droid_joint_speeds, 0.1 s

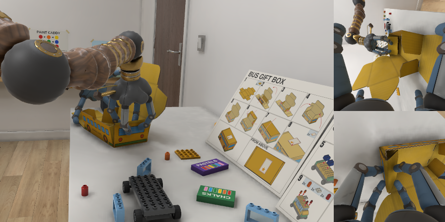R joints 61 57 -93 110 61 -78 1, 663 -191 70, 20 29 -93, 66 67 35, 47, tips 0 -34 179, 34 -5 179, 0 33 179, -31 2 178. L joints 60 40 -85 85 120 -67 -43, 656 54 116, 0 -99 -17, -69 12 -72, 195, tips 0 139 157, 138 0 162, 0 -138 162, -139 0 161. Torso joints 322. Base. Camera 191 -1131 371, 53 82 -23, 84 -53 6

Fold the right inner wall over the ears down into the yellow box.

[0.00, 0.00, 0.00, 0.00, 0.00, 0.00, 0.00, 0.78, 0.000, 0.000, 0.000, 0.000, 0.000, 0.000, 0.000, 0.000, 0.000, -0.008, -0.010, 0.003, -0.07, -0.01, 0.03, -0.04, -0.01, 0.03, -0.01, 0.00, 0.000, -0.007, 0.011, 0.000, 0.000, 0.000, 0.000, 0.000, 0.000, 0.000, 0.000, 0.000, 0.001, 0.000, 0.000, 0.00]
